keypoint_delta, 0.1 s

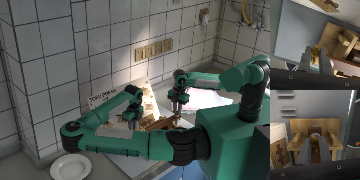R 242 899 1365, 0 100 0, 77 0 -64, 17. L -1 897 1196, 0 100 0, 64 0 77, 17. Base. Camera 1048, 1 49 87, 100 -1 0

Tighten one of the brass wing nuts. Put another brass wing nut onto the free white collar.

R501500501513499489488499510 L509491500486500489513500511 B500500500
